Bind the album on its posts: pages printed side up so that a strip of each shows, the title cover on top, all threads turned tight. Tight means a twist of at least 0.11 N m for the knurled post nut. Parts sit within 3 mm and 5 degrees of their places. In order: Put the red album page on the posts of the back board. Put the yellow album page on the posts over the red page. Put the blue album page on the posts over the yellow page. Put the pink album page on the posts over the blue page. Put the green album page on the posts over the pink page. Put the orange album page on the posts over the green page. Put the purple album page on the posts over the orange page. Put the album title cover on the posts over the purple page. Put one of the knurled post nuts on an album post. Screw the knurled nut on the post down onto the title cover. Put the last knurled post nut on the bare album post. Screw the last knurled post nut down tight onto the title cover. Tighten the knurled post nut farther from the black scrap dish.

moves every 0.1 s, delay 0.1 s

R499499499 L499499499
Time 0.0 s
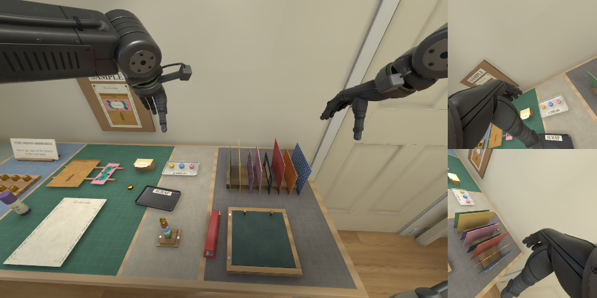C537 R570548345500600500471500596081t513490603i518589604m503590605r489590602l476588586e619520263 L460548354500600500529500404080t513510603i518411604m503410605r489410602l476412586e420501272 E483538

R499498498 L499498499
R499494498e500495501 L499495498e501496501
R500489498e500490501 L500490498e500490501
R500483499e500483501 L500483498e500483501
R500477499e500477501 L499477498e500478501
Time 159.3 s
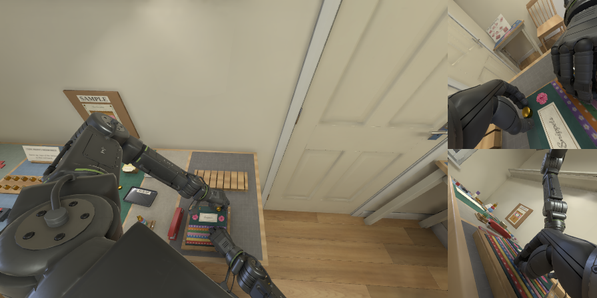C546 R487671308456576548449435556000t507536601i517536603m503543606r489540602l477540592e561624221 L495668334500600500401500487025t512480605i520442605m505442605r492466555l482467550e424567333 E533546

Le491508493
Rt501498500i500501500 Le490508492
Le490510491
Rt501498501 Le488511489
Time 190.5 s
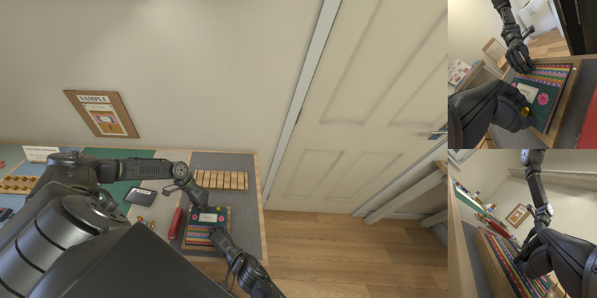C546 R487671308456576548449435556000t508536601i517537604m503543606r490542602l477540592e561624221 L475668335499600500410499543018t513476605i520446605m505445605r492466551l481466546e407580314 E533546

L500499499501453499500t500501500m500499500r500500502l501501502
Rt501498501i499500500 L502498497500458498500r500501502
L503497496500461497500r500501502l501501502e487506480
L504497496500463497500r500500502
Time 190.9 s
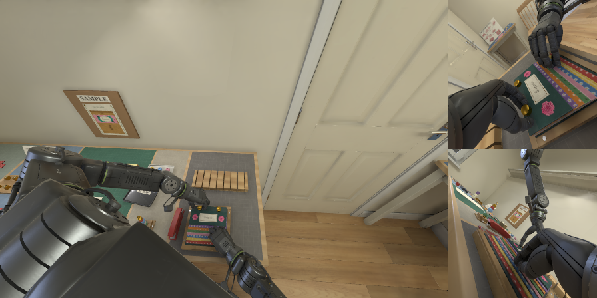C546 R487671308456576548449435556000t508536601i517536603m503543606r490542602l477540592e561624221 L474669336498600501400498491022t512479605i520444605m505443605r492466553l482467548e402574312 E533546

Rt501501500i500497499 L502498498500462498500r500500502l500500502
L502499500501453499500l500500501e490549435
Rt501500500i500498499 L500499502501439500500
Rt501498500i500500499m500496498 L496499503501426501500
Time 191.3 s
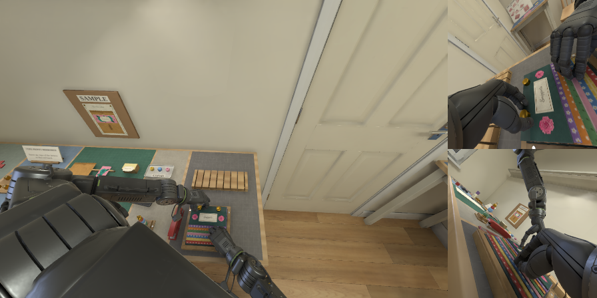C546 R487671308456576548449435557000t508536601i517536603m503543606r490542602l477540592e561624221 L476668334501600499412500453022t512478605i520444605m505443605r492466555l482467550e399582301 E533546

L491498504501419502500t500498500m500501500
L490498502501434502500i500501500
Rt501498501 Lt501491498i500503500m500504499r500500499
L497500498501497501500t500496500m500503500r499500500
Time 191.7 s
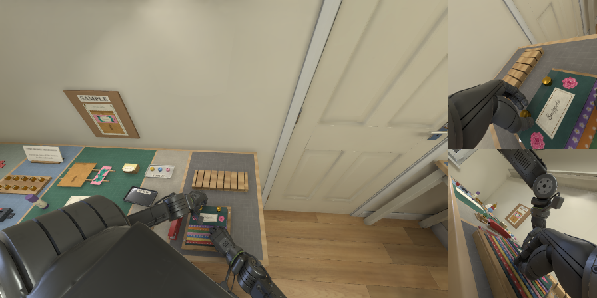C546 R487671308456576548449435556000t507535601i517535603m503543606r490542602l477540592e561624221 L476668336501600500468500405021t513477605i520444605m505444605r492466555l482467550e408606271 E533546

Ri501502501 L500501499501532501500t500494498m500502499r500500499
Rt501501500i501501500m501496498 L502501499500559500500t501487496i499505498m500505498r500500498l500500498
L503501498500573500500t502479492i499508497m499509496l501500498
L500500499499570500500t502478491i499508497r500500497
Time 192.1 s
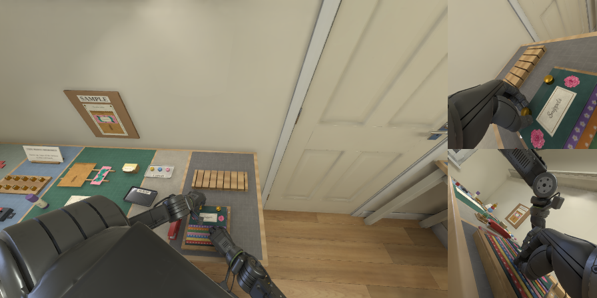C546 R487671308456576548449435556000t507535601i517535603m503542606r490542602l477540592e561624222 L475668335500600501455501411014t513474604i520448605m505447604r492466555l482467549e404603275 E533546

Rt501498501i500502501 L497498501499559500500i499506498m499509496l501499498e494428589
L494497504500548500500t499484493m500508496r500500498
L492498505500541501500t499492497m500505498r500500498l500500498
Ri500501500 L491498506501540501500t498496499m500503500r500500498l500500498
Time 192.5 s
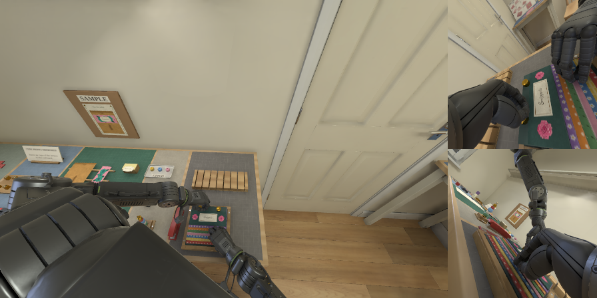C546 R487671308456576548449435557000t508535601i517535603m504542606r490542602l477540592e561624221 L477669333500600499408500461000t516459599i519452603m505453602r492466552l483466547e399582303 E533546

L492498506501541501500t497498500i500504499m500502500r500500498
L494498505501544499500t495504502i500504500m500501500r500500498l500500498
L496498504500549498500t494508504i500504500m500501500r500499498
L497498503500559498500t493511505i499504499l500499499
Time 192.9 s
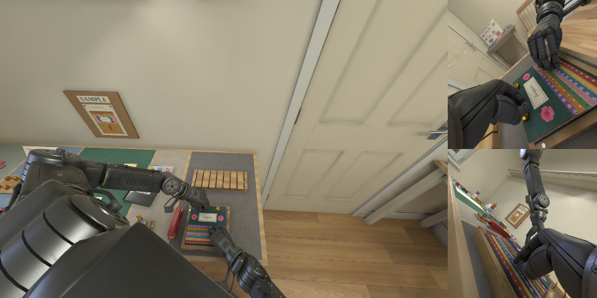C546 R486672308456576548449435556000t508535601i517536603m504543606r490542602l477540592e560624222 L474669335498600500400498503000t520454598i520448605m505451604r492466550l482466545e402576313 E533546

L498498503499569498500t493512505i499503499m500501500
Rt500492502i500506502m500498499l500504500 L499498504499576499500t493513505m500501500r500499501l500499501e539526521
L499498505499569499500t493513505m500501500r500500501l500500501
Rm500499499l500503500 L500498505499529499500t493515506i500501500m500498501r500500502l500500502
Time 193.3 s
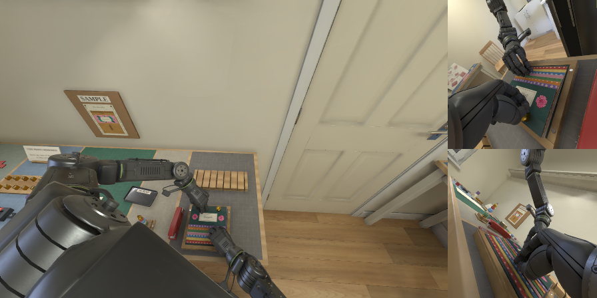C546 R487672308457576548449435556000t508535601i517537603m504542606r490542602l477541592e561624222 L475669334500600501423499564000t520455599i520448605m505451604r492465548l482466544e410583316 E533546

Rt500492502 L501498505500483500500t492519506i500497500m500495501r500502503l500500503
L502498504500446500500t491522505i500496500m500493500r500501505l500501504
Rt500488502i500501500 L501499504500431500500t490523505i500496500
Rt500493501i500498499m500498499 L501499504500433499500t488522504
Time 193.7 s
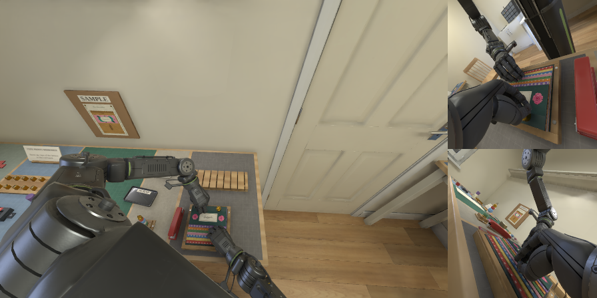C546 R487671308456576548449435556000t508534601i517542605m504542606r490542602l477544592e561624222 L474668335499600500429499570003t522462601i520446605m505446605r492467552l482466547e411583317 E533546

Rt500498500i500496498m500497498 L501498502500442499500t490513501r500500502l500500501
Rt500501500i500495498m500496498 L501498500500450499500t498502500l501501501
Rt499497502i500498500m500497499r500496500l500496500 L501498498500455499500t501497500
Rt499496502m500497499 L502498497500460498500t503495500
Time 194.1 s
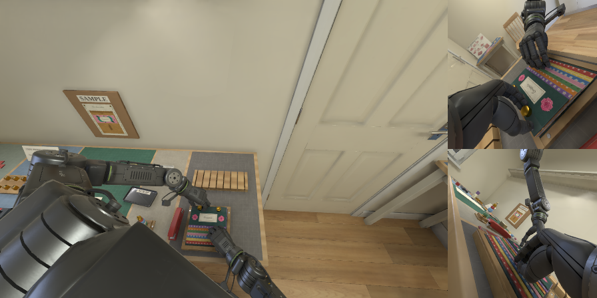C546 R487671308456576548449435557000t509533600i517539603m503542605r490542602l477544592e561624221 L474669335498600500401498511027t510483605i520444605m505443605r492467555l482467549e404576312 E533546

L504498496500462497500
Rr500499499 L504498497500464498500e486519468
Rt499497502m500499499r500502499l500504500 L502498498500463498500e486530457
Rm500498499r500500499l500503500 L502498500501452499500
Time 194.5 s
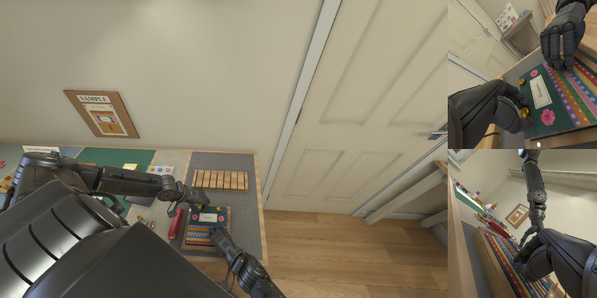C546 R487671308456576548449435556000t508533601i517539604m503541605r489540602l477540592e561624221 L475669335499600499405499470022t512479605i520444605m505443605r492467555l482468550e401576308 E533546

Rl500499500 L499499502501438500500e503571407
Rr501500500 L495499504501426501500
Rt499497501 L491499504501420502500t500498500i500501500m500501500
L491499502501436502500t500495500i500505500m500504500
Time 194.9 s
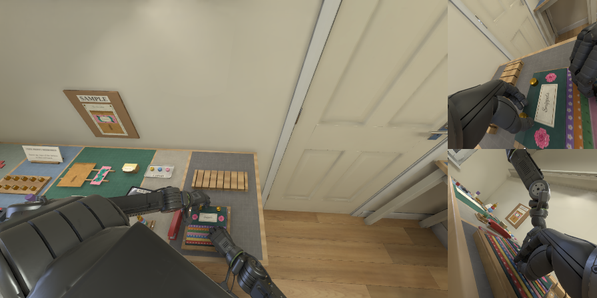C546 R487671308456576548449435557000t508534601i517539604m503542606r489540601l476541592e561624221 L477668335502600499435500424022t513478605i520444605m505443605r492467555l482468550e400595286 E533546

Rr500501500 L494499499501462502500t500495500
L498500499501501501500m500504500
L501500499501536501500t500495498i500501499m500501499e467465541
L502501499500561500500t501490496i499503498m500503498r500500498l500500498
